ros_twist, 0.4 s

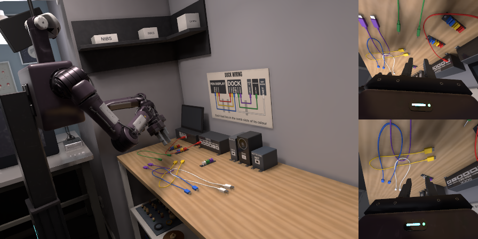R 516 -145 150, 23 -47 -85, 90 44 0, 36. L 619 6 147, 12 -51 -85, 97 22 0, 28. Base. Camera -225 -1213 554, 61 76 -22, 75 -64 -15

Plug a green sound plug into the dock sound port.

right_twist: {linear: {x: -0.001, y: 0.001, z: -0.040}, angular: {x: 0.00, y: 0.00, z: 0.00}}
right_gripper: {position: 0.036}
left_twist: {linear: {x: 0.000, y: 0.000, z: -0.039}, angular: {x: 0.00, y: 0.00, z: 0.00}}
left_gripper: {position: 0.028}
cmd_vel: {linear: {x: 0.000, y: 0.000}, angular: {z: 0.000}}
